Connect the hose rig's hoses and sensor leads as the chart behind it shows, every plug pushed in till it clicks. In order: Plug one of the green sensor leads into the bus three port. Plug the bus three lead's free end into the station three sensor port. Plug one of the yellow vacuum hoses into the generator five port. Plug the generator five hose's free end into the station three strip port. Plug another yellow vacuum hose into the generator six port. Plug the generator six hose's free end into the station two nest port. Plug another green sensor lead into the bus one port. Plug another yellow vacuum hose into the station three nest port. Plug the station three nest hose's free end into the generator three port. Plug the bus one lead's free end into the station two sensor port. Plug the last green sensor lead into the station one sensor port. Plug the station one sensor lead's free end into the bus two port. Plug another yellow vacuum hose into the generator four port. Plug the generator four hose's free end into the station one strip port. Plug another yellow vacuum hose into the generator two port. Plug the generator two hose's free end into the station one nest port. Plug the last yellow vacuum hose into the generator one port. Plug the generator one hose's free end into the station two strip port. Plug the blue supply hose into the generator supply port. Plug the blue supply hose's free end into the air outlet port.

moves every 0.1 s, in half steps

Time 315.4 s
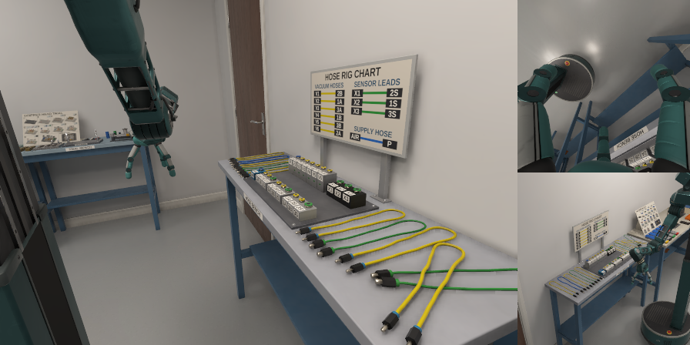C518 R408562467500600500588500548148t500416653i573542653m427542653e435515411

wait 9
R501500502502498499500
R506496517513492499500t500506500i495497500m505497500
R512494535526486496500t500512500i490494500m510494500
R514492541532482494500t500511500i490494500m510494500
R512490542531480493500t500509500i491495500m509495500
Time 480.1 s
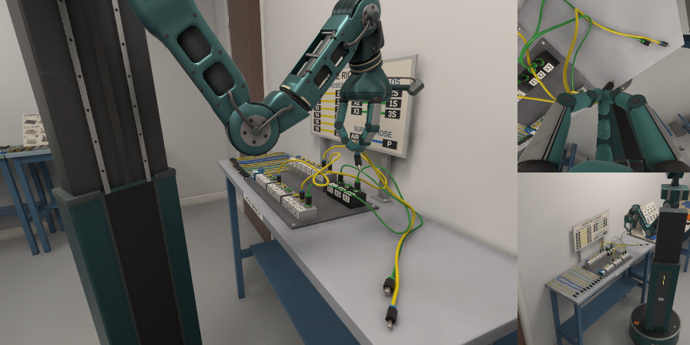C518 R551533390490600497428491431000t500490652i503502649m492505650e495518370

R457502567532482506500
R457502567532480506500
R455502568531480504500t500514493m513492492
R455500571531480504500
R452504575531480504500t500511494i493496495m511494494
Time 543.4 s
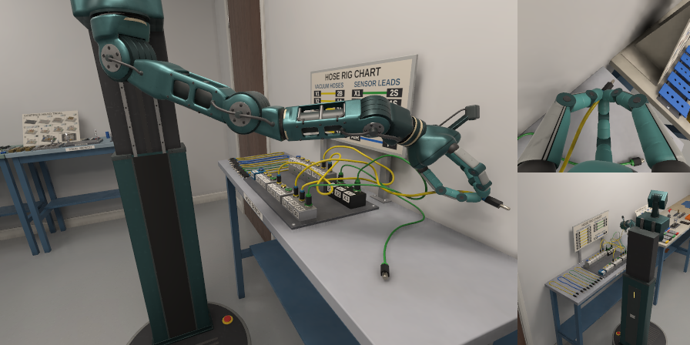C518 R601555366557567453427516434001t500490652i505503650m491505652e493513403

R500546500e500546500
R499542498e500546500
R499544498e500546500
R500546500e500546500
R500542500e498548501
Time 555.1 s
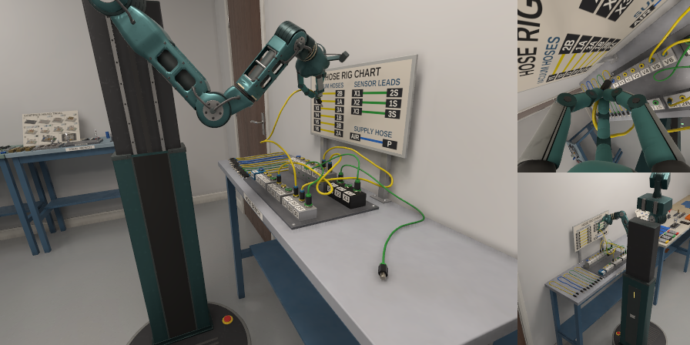C518 R547507477523578558433556451003t500489653i506503652m490506653e470513432

hold
R500500500
hold
hold
hold
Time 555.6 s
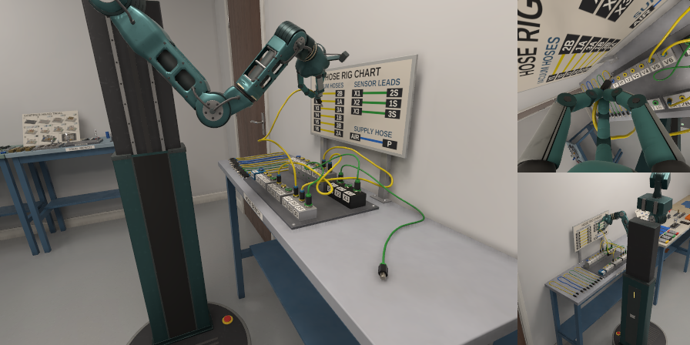C518 R547507476523578558433556451003t500489653i506503652m490506653e470513432

hold
R500516504
R499536510
R497550514500500504500
R498552515503502508500
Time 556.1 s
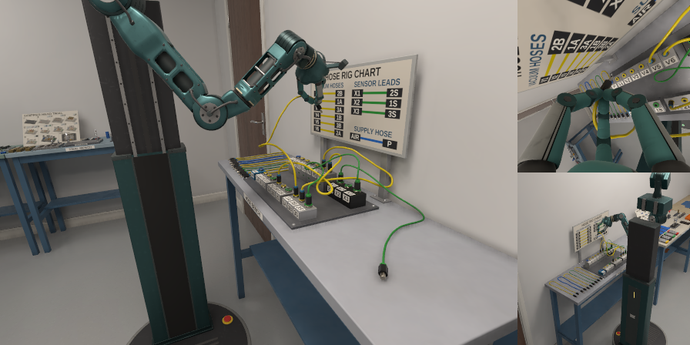C518 R547514478522578558432555451003t500489653i506503652m490506653e467514433

R500550514503502512500
R500544512505502516500
R501538509506502517500
R500536507506504517500
R500534507505504516500
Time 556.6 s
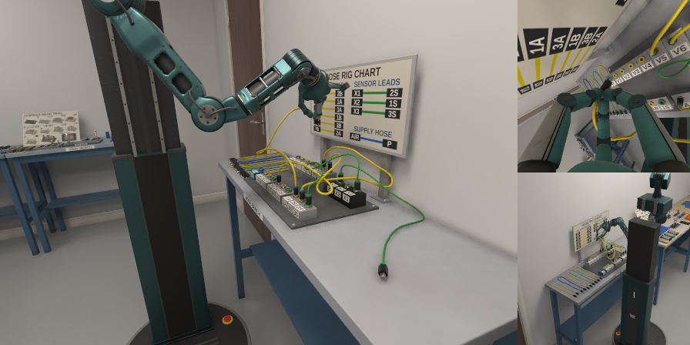C518 R547525481512578561424547455003t500489653i506503652m490506653e466515434

R499534506505504516500
R500532504503504517500
R500532504503504517500
R500534504503504517500
R502534503503504517500
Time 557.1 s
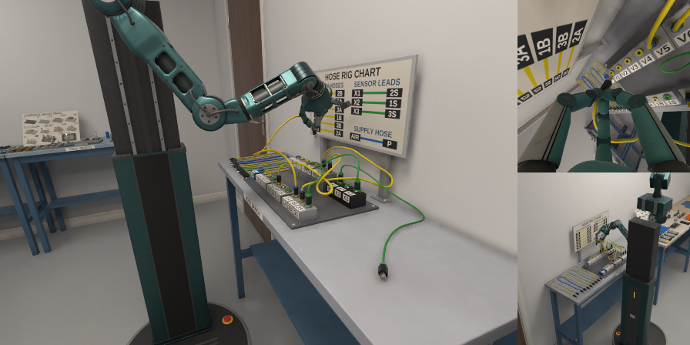C518 R546535483502577564416536460003t500489653i506504652m490506653e467515434

R501534502502504515500
R500536500502506515500
R500538500503506517500
R501540502502506518500
R502546503501504516500
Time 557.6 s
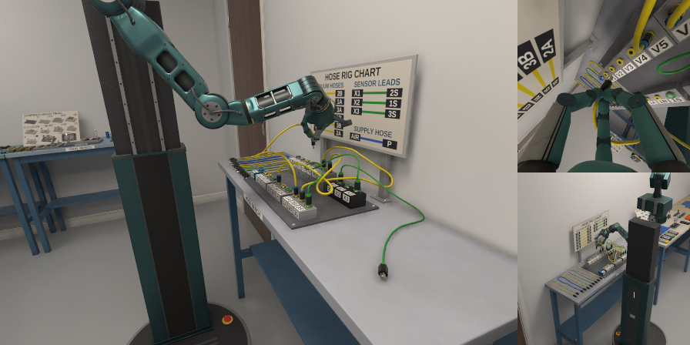C518 R546545483493575566409523465003t500489653i506504652m490506653e469513434

R503548508500504512500
R504540514
R502530518
R501516513500500500500
hold
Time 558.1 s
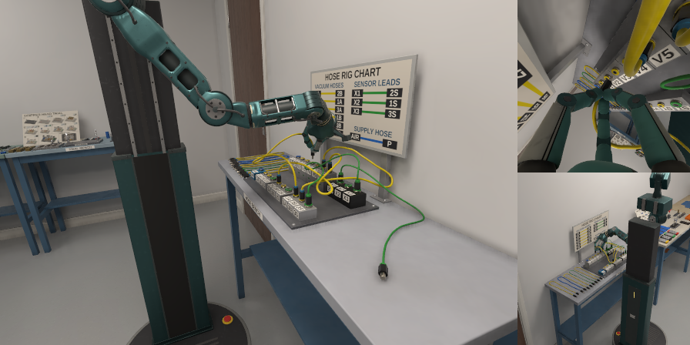C518 R547554487490574567408518466003t500489653i506504652m490506653e471512435

hold
hold
hold
hold
hold
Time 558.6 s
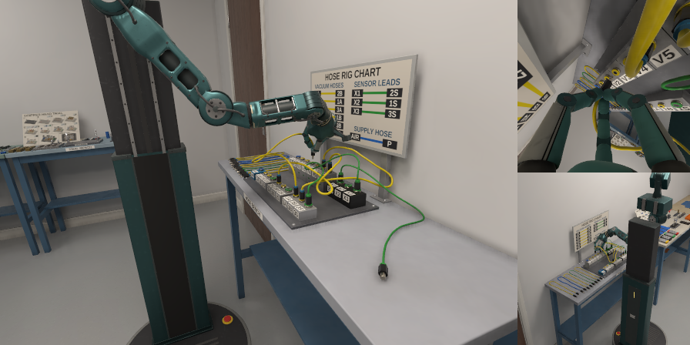C518 R547554487490574567408519466003t500489653i506504652m490506653e471512435

hold
hold
hold
hold
hold
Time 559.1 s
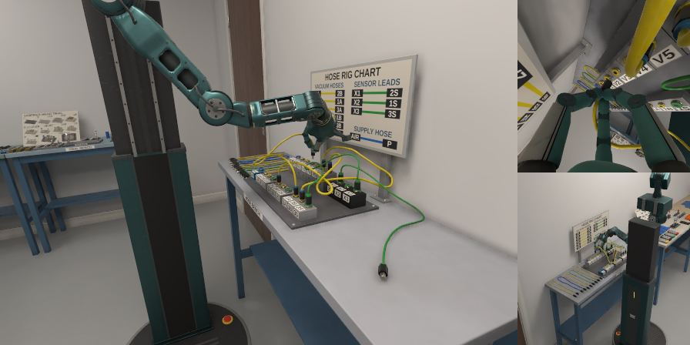C518 R547554487490574567408519466003t500489653i506504652m490506653e471512435

R499508498504500502500
R498516497507498503500
R499516498
R500510500
R500508500
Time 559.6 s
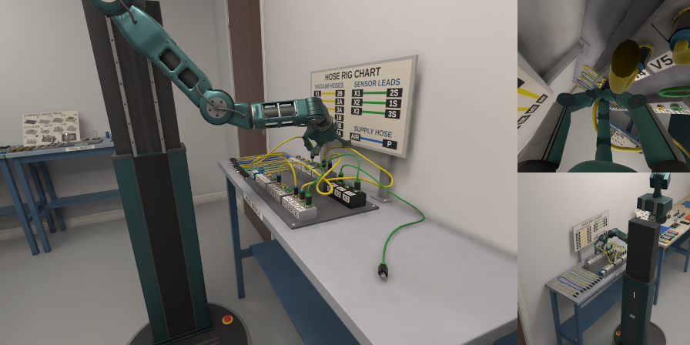C518 R547557486489572569408518466003t500489653i506504652m490506653e472511435

R498508501
R498508501
R498510501
R499512498
R499514498
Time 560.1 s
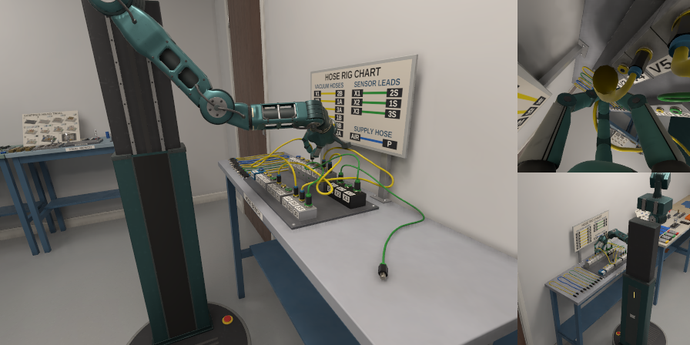C518 R547559486489572569408518466002t500490653i506504652m490506653e472511435

R500512500t500501500i502501501m501499500
R500508500i502501500
Ri502501500
R500502500
Rm502499499
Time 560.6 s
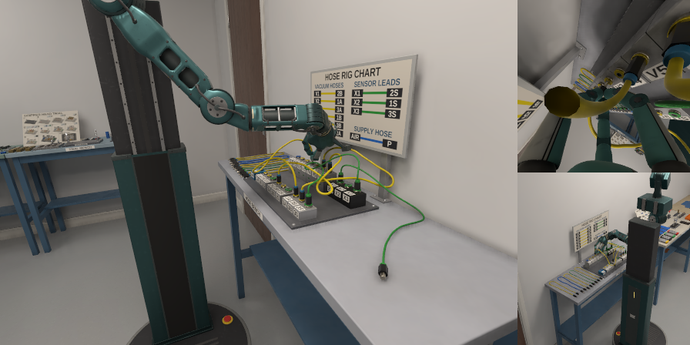C518 R547561486489572569408518466004t500490653i508505652m490506653e472511435

hold
hold
Rt500501499m502499499
hold
Rt500496499i504502500m498501499
